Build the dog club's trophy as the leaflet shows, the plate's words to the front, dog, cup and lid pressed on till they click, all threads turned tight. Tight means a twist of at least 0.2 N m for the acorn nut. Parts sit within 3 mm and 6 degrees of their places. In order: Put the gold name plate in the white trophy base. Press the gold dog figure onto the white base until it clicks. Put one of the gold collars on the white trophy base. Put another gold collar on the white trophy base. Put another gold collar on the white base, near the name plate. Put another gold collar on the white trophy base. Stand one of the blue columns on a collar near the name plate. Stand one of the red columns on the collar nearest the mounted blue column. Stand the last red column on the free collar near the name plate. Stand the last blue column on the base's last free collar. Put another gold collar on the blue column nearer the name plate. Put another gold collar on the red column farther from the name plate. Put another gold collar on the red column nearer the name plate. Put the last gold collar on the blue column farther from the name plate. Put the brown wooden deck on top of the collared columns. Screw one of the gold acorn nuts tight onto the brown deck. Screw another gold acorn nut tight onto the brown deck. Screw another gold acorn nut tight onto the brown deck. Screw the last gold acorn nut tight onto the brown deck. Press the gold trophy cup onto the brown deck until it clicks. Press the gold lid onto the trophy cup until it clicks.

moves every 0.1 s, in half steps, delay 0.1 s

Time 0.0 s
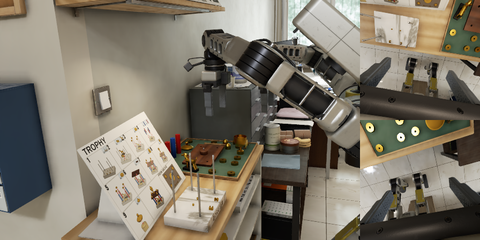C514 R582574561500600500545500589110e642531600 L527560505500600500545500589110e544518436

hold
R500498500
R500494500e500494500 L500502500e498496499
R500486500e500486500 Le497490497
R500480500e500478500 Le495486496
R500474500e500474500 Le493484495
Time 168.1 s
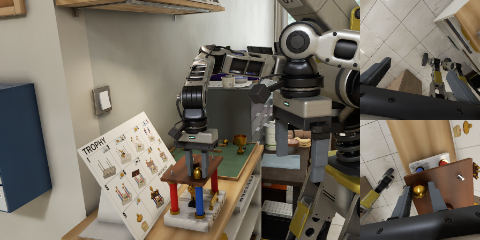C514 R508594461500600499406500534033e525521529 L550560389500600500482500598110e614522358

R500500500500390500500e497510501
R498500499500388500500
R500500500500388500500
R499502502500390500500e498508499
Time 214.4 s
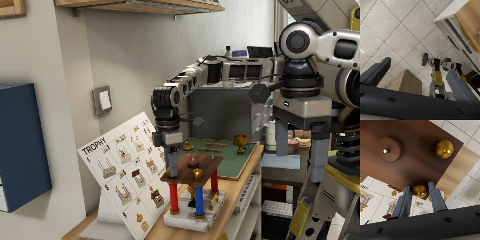C514 R489594468500600500540500409033e524530531 L550560389500600500482500598110e614522358

R500502500500436500500
R500500500500478500500
R500500500
hold
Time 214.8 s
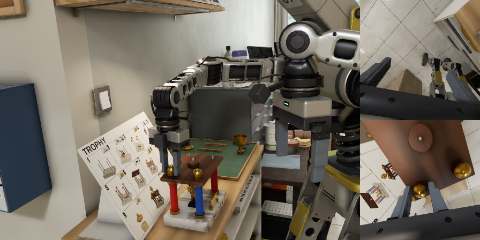C514 R489594468500600500579500439033e524531531 L550560389500600500482500598110e614522358

R500500500500508500488
R500500500500546500500e502492501
R497500501500588500500
R499500502500608500500
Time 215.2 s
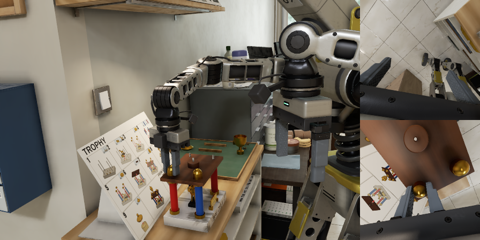C514 R489594468500600500570500428025e524530531 L550560389500600500482500598110e614522358

R499500502500610500495e501490498
R499500502500610500500
R499500502500610500500
R499500502500612500500e501490498
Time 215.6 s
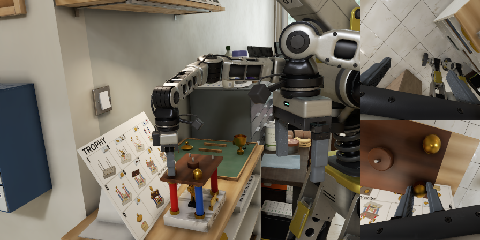C514 R489594468500600500495500400025e524529530 L550560389500600500482500598110e614522358

R499500502500612500500
R499500502500610500500
R499500502500610500500
R499500502500610500500e501486496
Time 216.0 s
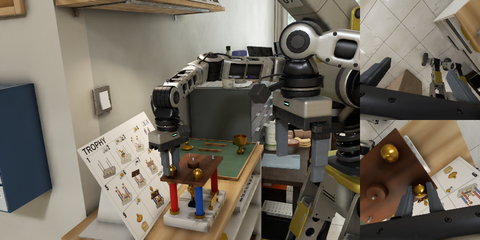C514 R489594468500600500423500436025e524528531 L550560389500600500482500598110e614522358

R499500502500610500500
R500500500502612501500
R500500500500612500500
R500500500500610500500e502488494
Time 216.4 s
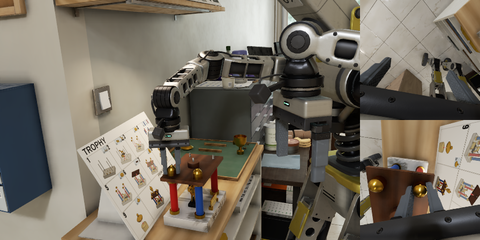C514 R489594469500600500401500515025e524526530 L551560389500600500482500598110e614522358

R500500500500610500500
R500500500500610500500
R500500500500610500500e502488494
R500500500500612500500
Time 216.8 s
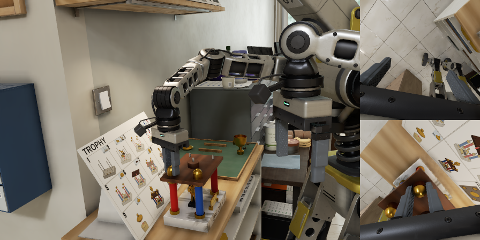C514 R490594468500600500444500583025e525524530 L550560389500600500482500598110e614522358

R500500500500612500500e504486495
R500500500500610500500
R500500500500610500500e504486491
R500500500500610500500
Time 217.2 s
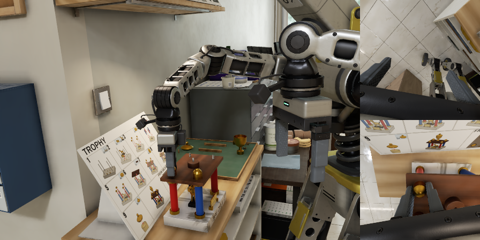C514 R490595468500600500524500597025e526521528 L550560389500600500482500598110e614522358

R498500499500610500500
R498500499500612500500e506484490
R497500501500612500500
R497500501500610500500
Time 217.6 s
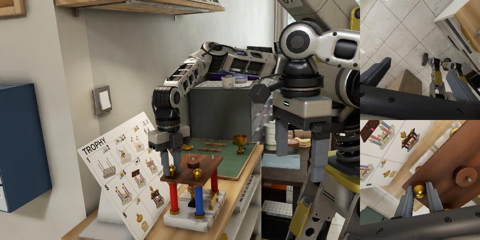C514 R490595468500600500588500547025e527518526 L550560389500600500482500598110e614522358

R497500501500594500510
R499500502500518500508e502494494
R500500500500436500500
R503498499500396500500
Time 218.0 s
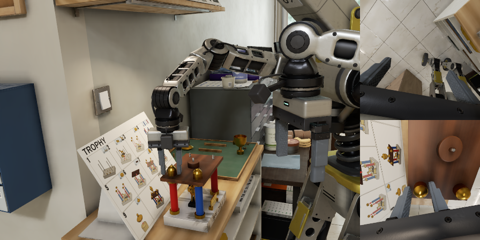C514 R489595468500600500600500495033e527517525 L550560389500600500482500598110e614522358

R502500501500390500500e494512509
R502502501500390500500
R501500498500390500500
R502500501500390500500e495512507
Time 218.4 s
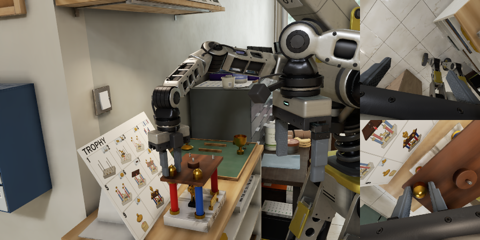C514 R490594468500600500573500568033e526519527 L550560389500600500482500598110e614522358

R499500502500388500500
R500500500500388500500
R500502500500390500500e497512503
R499500502500390500500
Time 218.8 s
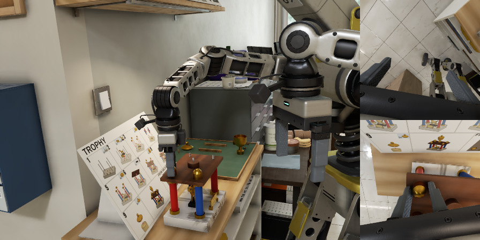C514 R490594468500600500498500600033e525523529 L550560389500600500482500598110e614522358

R499500502500390500500e499506504
R499500502500390500500
R500500500500390500500
R499500502500390500500e499508504
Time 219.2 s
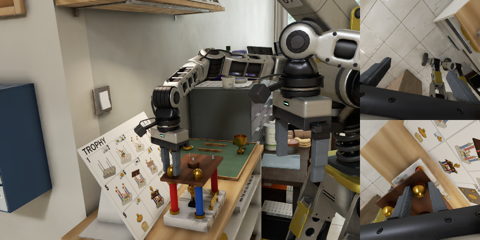C514 R489594469500600500425500566033e525524530 L550560389500600500482500598110e614522358

R498500499500390500500
R498500499500388500500
R500502500500388500500e498508499
R498500499499390502500
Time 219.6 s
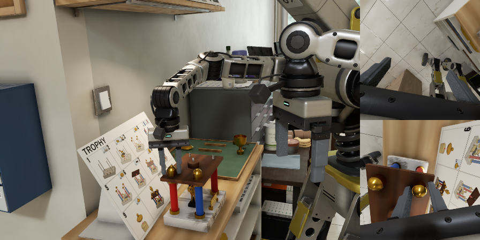C514 R489595469501600500401501489033e524527530 L550560389500600500482500598110e614522358

R499498497499390502500
R500500500500390500500e498508499
R500500500500390500500
R500500500500390500500e499502497
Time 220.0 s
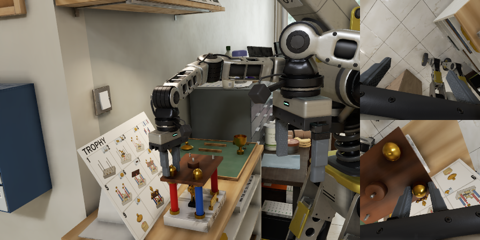C514 R489595468500600500442500419033e524529531 L550560389500600500482500598110e614522358

R500500500500390500500
R499500497500390500500
R501502498500390500500e500506500
R501500498500388500500
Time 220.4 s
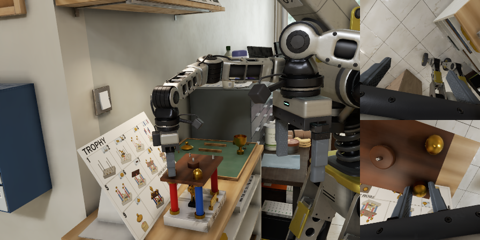C514 R489594468500600500521500402033e524530530 L550560389500600500482500598110e614522358

R500498500500396500500
R500500500500436500500
hold
hold
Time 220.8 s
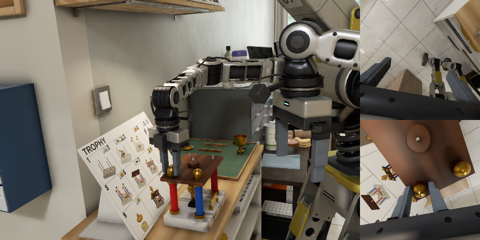C514 R489594468500600500578500438033e524531531 L550560389500600500482500598110e614522358

R500500500500500500500
hold
R500500500500508500488
R500500500500546500500e502490501
R499500502500588500500
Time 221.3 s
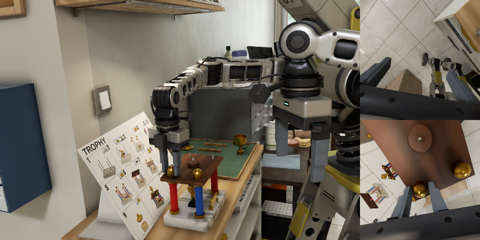C514 R489594468500600500578500437031e524531531 L550560389500600500482500598110e614522358

R499500502500608500500
R499500502500610500500e500494500
R499500502500610500495
R499500502500610500500e501490498
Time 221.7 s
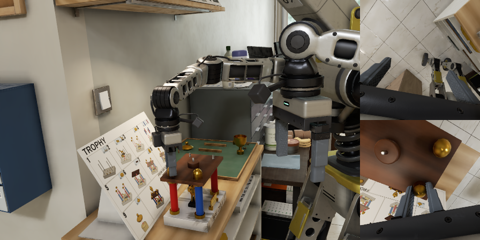C514 R489594468500600500516500401025e524530531 L550560389500600500482500598110e614522358

R499500502500612500500
R499500502502612501500
R499500502502610501500e501490496
R499500502500610500500
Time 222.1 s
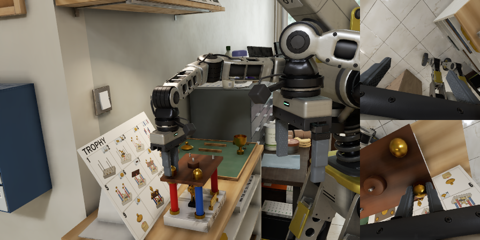C514 R489595468500600500437500422025e524529530 L550560389500600500482500598110e614522358

R499500502500610500500
R499500502500610500500e501492498
R499500502500612500500
R500500500500612500500e501490496
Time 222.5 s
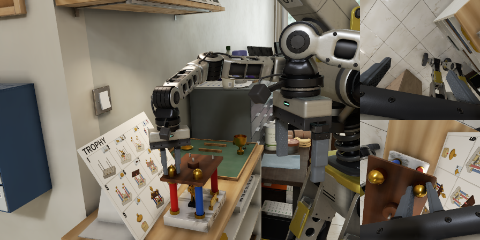C514 R489595469500600500400500493025e524527530 L551560389500600500482500598110e614522358

R500500500500610500500
R500500500500610500500e502486494
R500500500500610500500
R500500500500610500500
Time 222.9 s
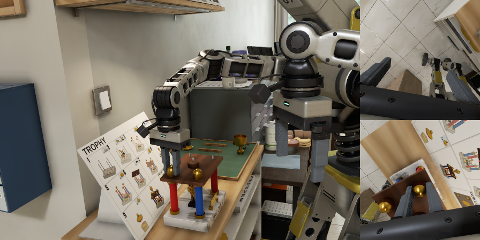C514 R490595468500600500428500570025e525524530 L550560389500600500482500598110e614522358

R500500500500612500500e503486493
R500500500500612500500
R500500500500610500500
R500500500500610500500e503488488
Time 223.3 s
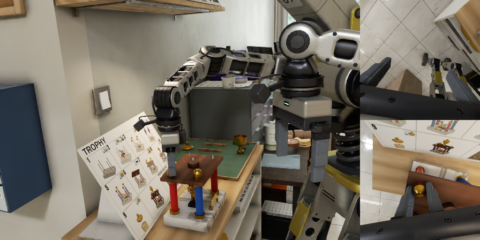C514 R490595468500600500504500600025e525522529 L550560389500600500482500598110e614522358

R498500499500610500500
R498500499500610500500
R497500501500612500500e506486491
R497500501500612500500
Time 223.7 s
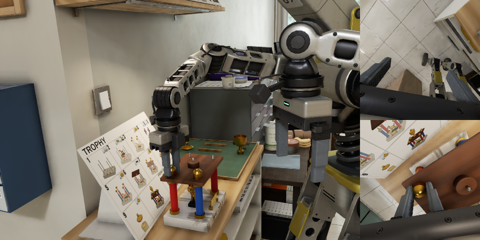C514 R490595468500600500576500565025e526520527 L551560389500600500482500598110e614522358

R497500501500610500500
R497500501500596500510e506484490
R499500502500520500509
R502500501500440500500
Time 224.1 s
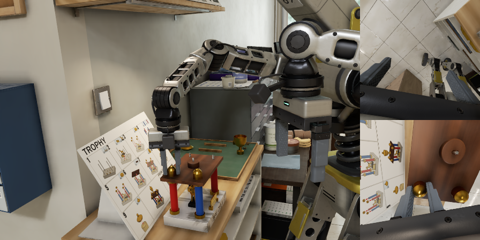C514 R489595468500600500600500491035e527517525 L550560389500600500482500598110e614522358

R503502499500402500500
R500502500500394500500e496512505
R500500500500394500500
R502498501500396500500
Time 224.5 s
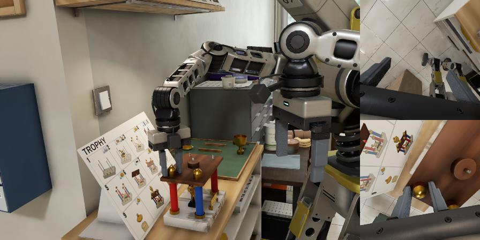C514 R489595468500600500587500548034e526519527 L550560389500600500482500598110e614522358

R502500501500396500500
R500502500500396500500e497510503
R500500500502394501500
R502500501500394500500
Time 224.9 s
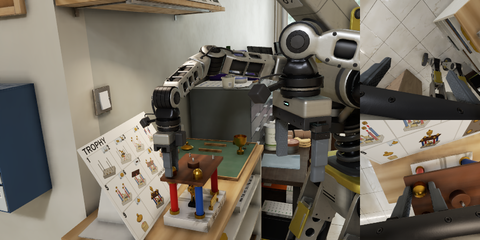C514 R489595468500600500527500596034e525522528 L550560389500600500482500598110e614522358

R501500503500396500500e496510505
R499500502500396500500
R500500500500394500500e499508504
R500502500500396500500
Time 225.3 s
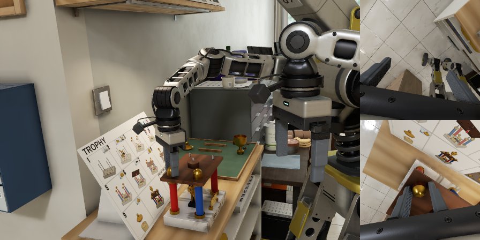C514 R490595469500600500450500587034e525524530 L550560389500600500482500598110e614522358

R497500501500396500500
R497500501500394500500e499506502
R498500499500394500500
R501498498500396500500
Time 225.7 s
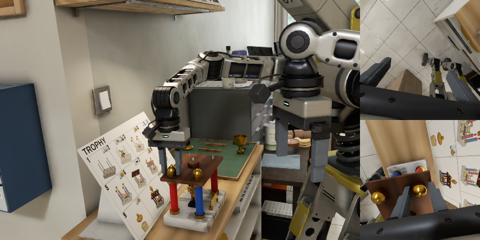C514 R489595469500600500403500526034e524526530 L550560389500600500482500598110e614522358

R500500500500396500500e499506502
R497500501500396500500
R498500499500396500500
R501502498500394500500e500506500
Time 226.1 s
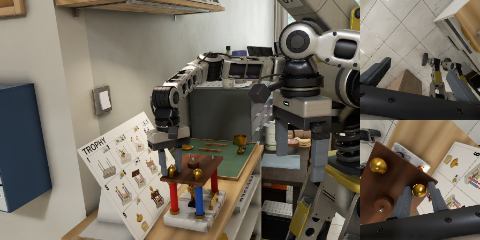C514 R489595469500600500414500449034e524528530 L550560389500600500482500598110e614522358

R498500499499394502500
R498500499499396502500
R500500500500396500500e500502500
R501500498500410500486
